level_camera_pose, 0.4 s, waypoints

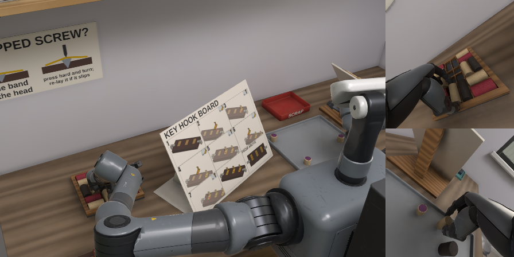R 605 981 1249, 0 100 0, 87 0 49, 11, tips 17 27 123, 25 64 125, 6 44 75, -13 40 67. L -263 995 992, 2 100 -1, 60 -2 -80, 30, tips 17 -15 124, 26 -78 125, 6 -45 64, -14 -43 56. Base. Camera 1793, 1 60 80, 100 -1 0
R651745562500600500587500549011t500500500i500500500m500500500r500500500 L434749498502600499560498420030t500500500i500500500m500500500r500500500 B500500500

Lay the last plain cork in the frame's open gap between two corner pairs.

R651743562500600500587500549000t501510498i499490497m500500497r500500497 L434741498502600499560498420039t500506500i500495500m500501505r500501505
